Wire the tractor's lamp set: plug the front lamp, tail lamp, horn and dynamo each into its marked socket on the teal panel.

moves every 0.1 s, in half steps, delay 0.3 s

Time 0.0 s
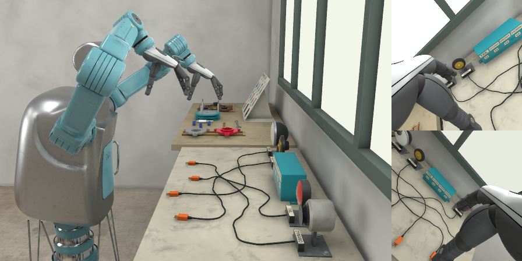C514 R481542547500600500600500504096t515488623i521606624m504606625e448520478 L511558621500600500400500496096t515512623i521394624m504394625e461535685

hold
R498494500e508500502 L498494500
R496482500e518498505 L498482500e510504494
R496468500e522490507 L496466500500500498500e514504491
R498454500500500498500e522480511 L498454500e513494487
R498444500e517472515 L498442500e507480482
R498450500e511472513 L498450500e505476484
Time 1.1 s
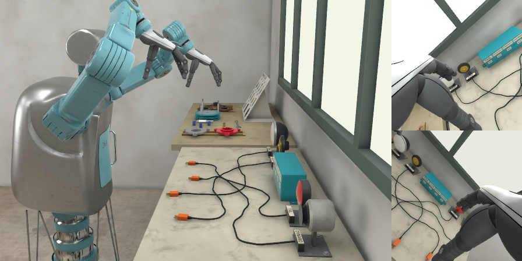C514 R480529547501600500600499504096t515488623i521606624m504606625e453515481 L510545621501600500400501496096t515512623i521394624m504394625e463532681

R502460500e506470508 L502460500e501474488
R504460500e508472510 L504460500e503478486
R504466500500500502500e510476508 L504466500e503484486
R504478500e506480504 L502480500500500502500e505494488
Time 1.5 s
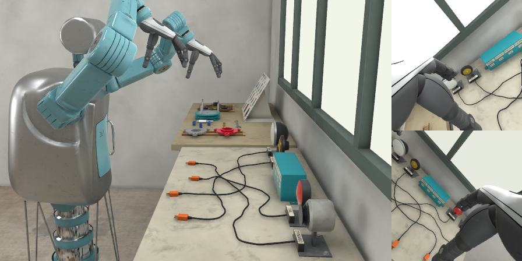C514 R480519547501600500600499504096t515488623i521606624m504606625e454509483 L510536621501600500400501496096t515512623i521394624m504394625e463527679

L502494500e506508490
L502502500
hold
R500498500
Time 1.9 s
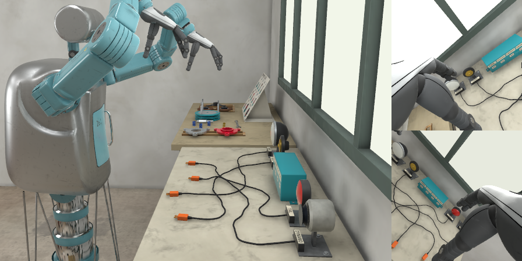C514 R481513547500600500600500504096t515488623i521606624m504606625e456504484 L511530621500600500400500496096t515512623i521394624m504394625e464523676

hold
B500499499
B503493496
B508482490
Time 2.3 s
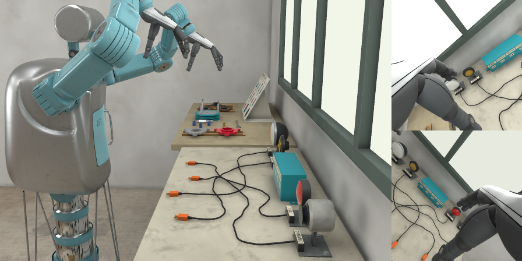C514 R481514547500600500600500504096t515488623i521606624m504606625e456504484 L511530621500600500400500496096t515512623i521394624m504394625e464524676

B513470483
B516460477
B519452472
B522446469
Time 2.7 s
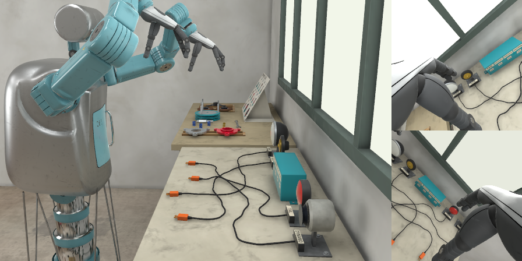C514 R482513541500600500600500502096t515488623i521606624m504606625e456504480 L514530615500600499400500498096t515512623i521394624m504394625e467524671

B523442467
B524440466
B523441466
B522445467
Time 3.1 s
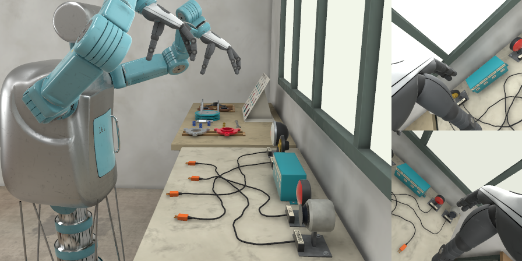C514 R487513511500600500600500493096t515488623i521606624m504606625e456504455 L525530581500600500400500507096t515512623i521394624m504394625e483524644

B520450470
B518457475
B514466481
B510476486
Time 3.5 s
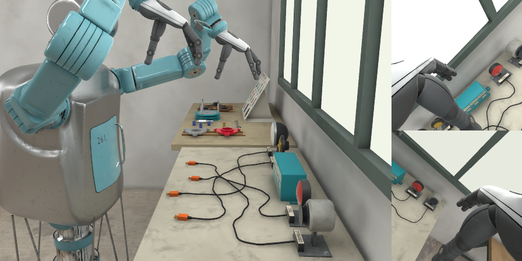C514 R490514475500600500599500483096t515488623i521606624m504606625e453504422 L535530541500600500401500517096t515512623i521394624m504394625e499524609

B505488492
hold
hold
hold
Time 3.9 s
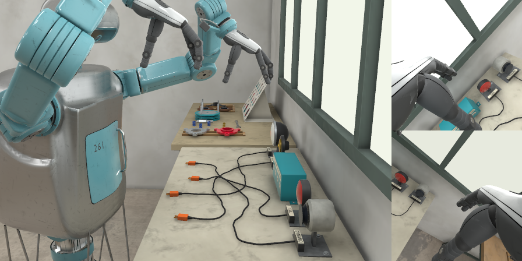C514 R490514456500600500597500478096t515488623i521606624m504606625e450504403 L539530520500600500402500522096t515512623i521394624m504394625e507524586

hold
hold
hold
hold
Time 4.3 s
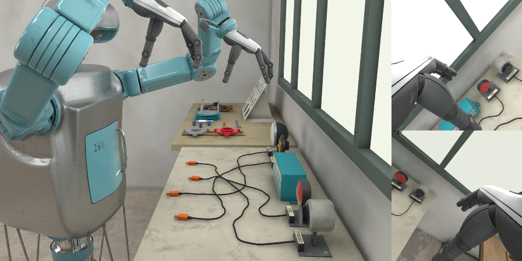C514 R490513457500600500597500477096t515488623i521606624m504606625e449504402 L539530521500600500403500522096t515512623i521394624m504394625e508524585

hold
hold
L492512506500504500500t500495501i500505501m500506500e497504518
L481528513498512500500t500489501i500511501m500511500e492506542
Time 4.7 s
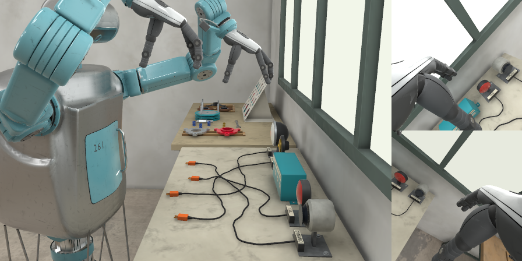C514 R490513457500600500597500477096t515488623i521606624m504606625e449504402 L539530520500600500403500522096t515512623i521394624m504394625e508524585

L469550527498522500500t500489501i500512501m500512500e483512575
L456568536496532502500t500488500i500512500m500512500e478536589
L442582545496542504500t500488500i500511500m500512500e469558599
L436590549496550504500t500488500i500511500m500512500
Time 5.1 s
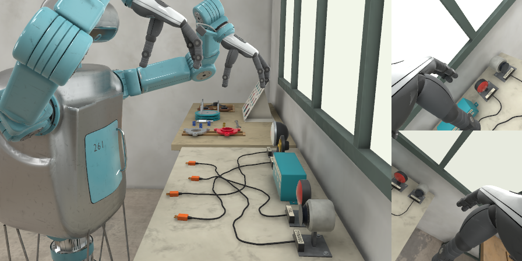C514 R490513456500600500597500477096t515488623i521606624m504606625e449503402 L536534522500600499404500528087t515504624i521403626m504402625e507525589

L432592551496556504500t500488500i500511500m500512500e445578602
L430592553496558506500t500489500i500511500m500512500e431570599
L431592553496558506500t500491500i500505500m500505500e417556596
L434592551496558506500t500498500i500505500m500505500e410536588
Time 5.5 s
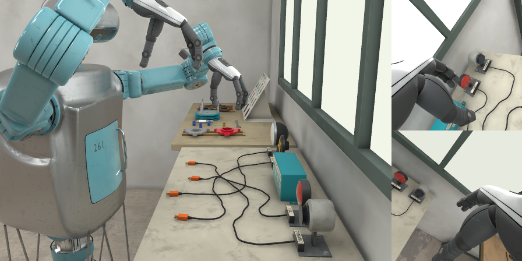C514 R490513456500600500597500477096t515488623i521606624m504606625e449503402 L526549530499600497415500553061t515491624i521416626m504415625e500535609

L434594551496558506500t500497500
L434594549498556508500t500496499i500505499
L438596547498554508500t501479495i500514497m500507498
L442600545498550506500t500497500i500503500m500502500
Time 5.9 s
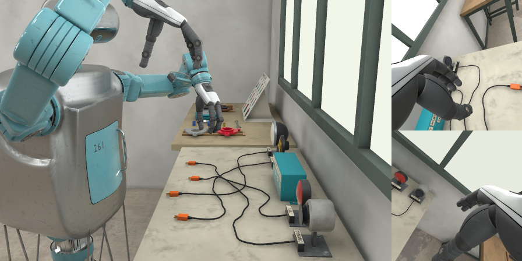C514 R490513456500600500597500477096t515488623i521606624m504606625e449504402 L511569541494600496444500583040t515481625i521425626m504425625e484547629

L446604542500542504500t500505501i500496501m500499500
L452606536500532502500t499510502
L465596526500518502500
L477580519
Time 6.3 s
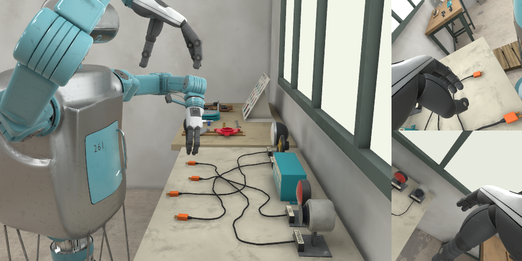C514 R490513456500600500597500477096t515488623i521606624m504606625e449504402 L496592552487599497483500599024t516471623i521434625m504431625e467547639

L488558509i500499500
L496538504
L500520500
hold
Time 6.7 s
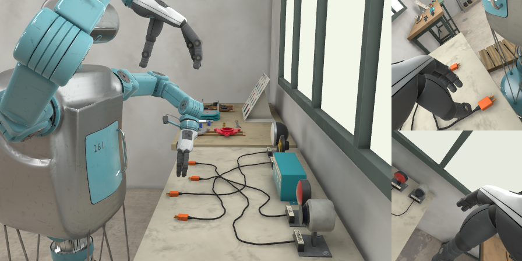C514 R490513456500600500597500477096t515488623i521606624m504606625e449504402 L489611557486599499495500600035t515478624i521429625m504428625e462547642

hold
hold
L490508500
L482520499
L478534501
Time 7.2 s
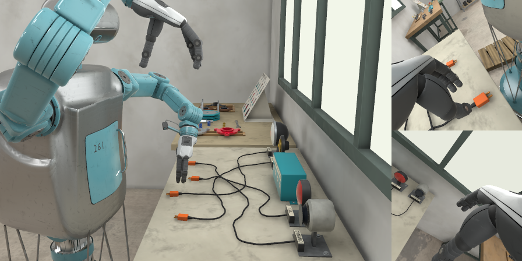C514 R490513456500600500597500477096t515488623i521606624m504606625e449504402 L488615557486599499494500600036t515479624i521428625m504428625e462549641

L478544501500502500500i500501500
L486546501t500494499i500504499m500501500
L494540500t500498500i500503500
L498528500t500497500i500502500
